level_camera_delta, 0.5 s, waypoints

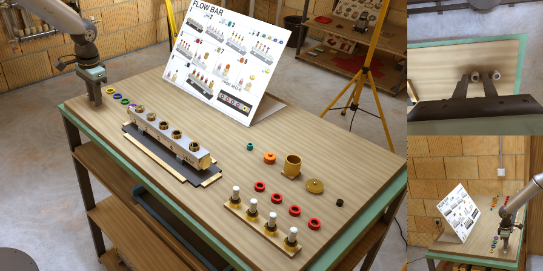R -337 620 1029, 0 100 0, -68 0 73, 30. Base. Camera 668, 1 59 80, 100 -2 0

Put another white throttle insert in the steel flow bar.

R510472492500500500470
